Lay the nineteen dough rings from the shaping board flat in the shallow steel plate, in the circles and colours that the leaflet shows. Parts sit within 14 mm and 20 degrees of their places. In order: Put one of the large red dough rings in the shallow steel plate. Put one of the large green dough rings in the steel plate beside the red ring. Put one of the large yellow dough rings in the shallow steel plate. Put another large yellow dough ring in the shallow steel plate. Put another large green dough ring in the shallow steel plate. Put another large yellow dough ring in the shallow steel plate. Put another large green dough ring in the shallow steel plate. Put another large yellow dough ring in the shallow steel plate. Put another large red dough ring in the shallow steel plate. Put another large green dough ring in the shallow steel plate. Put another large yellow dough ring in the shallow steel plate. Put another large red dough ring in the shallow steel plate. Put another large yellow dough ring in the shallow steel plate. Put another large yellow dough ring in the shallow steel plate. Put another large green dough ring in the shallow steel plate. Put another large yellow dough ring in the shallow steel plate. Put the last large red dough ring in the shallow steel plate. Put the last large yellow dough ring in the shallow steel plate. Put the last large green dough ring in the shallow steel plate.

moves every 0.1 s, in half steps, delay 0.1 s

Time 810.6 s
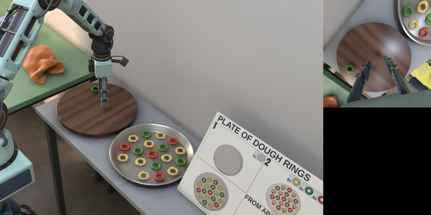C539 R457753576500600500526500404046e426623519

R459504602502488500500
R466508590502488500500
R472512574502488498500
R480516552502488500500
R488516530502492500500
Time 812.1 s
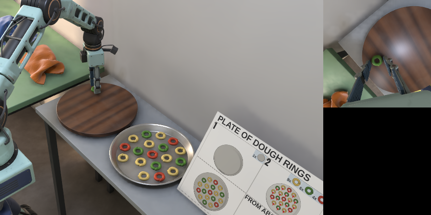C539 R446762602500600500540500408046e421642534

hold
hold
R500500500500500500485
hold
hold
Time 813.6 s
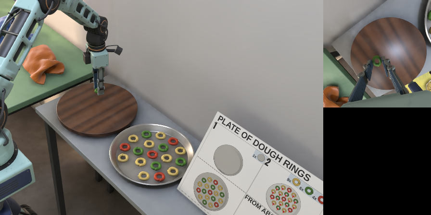C539 R454753583501600501545500411033e425626522

R541500398498494502500
R539500398500494500500
R539500398500494500500
R541500396498494500500
R543502396498492500500
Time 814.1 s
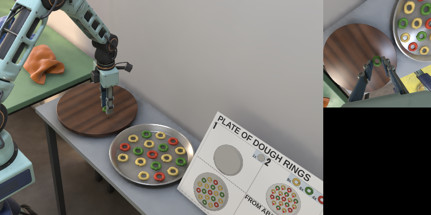C539 R465753555500600501550501413033e433616507

R541500398498492500500
R541500400498494500500
R541500398498494500500
R541500396498494502500
R541500396498494502500
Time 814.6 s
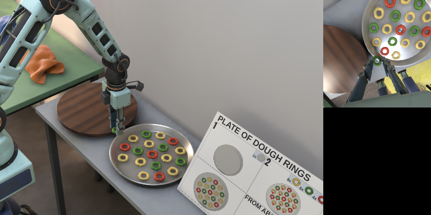C539 R477753526500600501555501417033e441611492

R539506398498494500500
R539510400500494500500
R534520414500494500500
R526530432498494500500
R516532460498494500500
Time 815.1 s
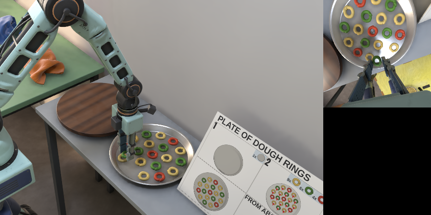C539 R487758502500600501560501420033e449612479

R508528482
R502518494500498498500
hold
R500500500
hold
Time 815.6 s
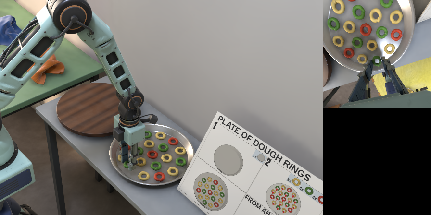C539 R488762499500600501562500422033e452614479

hold
hold
R502514500
R504528500
R502530500
R500522500
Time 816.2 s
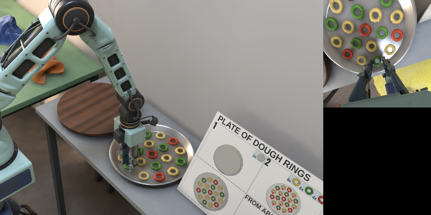C539 R489766500500600500562500422033e455617480

R500512500
R500506500500500500509
hold
hold
R500500500
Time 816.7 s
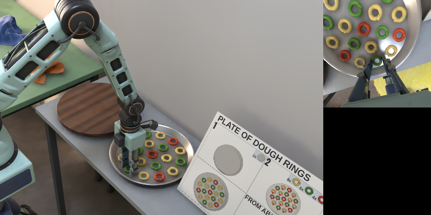C539 R488768500500600500562500422042e456619481

R500498500
R500490500
R500476500
R500456500
R500438500500500500540
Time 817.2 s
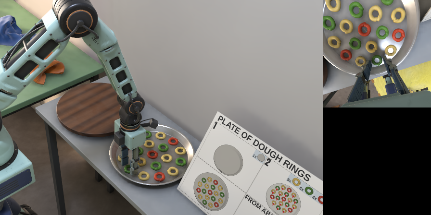C539 R489765500500600500562500422042e453615479

R500426500500500500540
R500420500500500500540
R498418498500500502540
R498418498500500502540
R498420498498500500540
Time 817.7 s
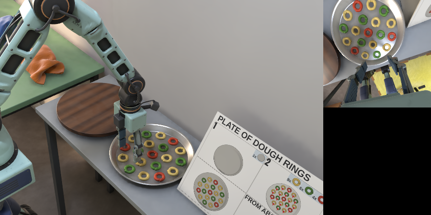C539 R488746499500600501562500422082e442605474

R496420498498500500540
R496422496500500502528
R494426494
R494442494
R494462494
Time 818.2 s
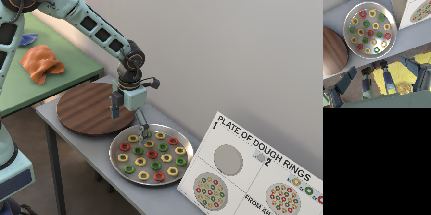C539 R487722498500600500562500422138e426595467

R496482496
hold
hold
hold
hold
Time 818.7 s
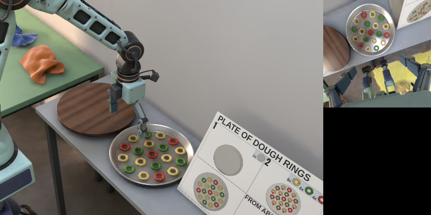C539 R486719497500600500562500422138e424595467

hold
hold
hold
hold
hold
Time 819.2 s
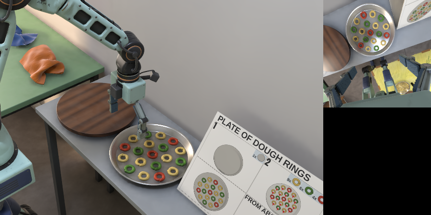C539 R486719497500600500562500422138e424595467

hold
hold
hold
hold
hold
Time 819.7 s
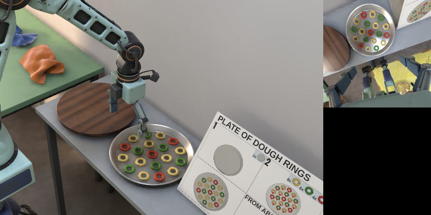C539 R486719497500600500562500422138e424595467

done
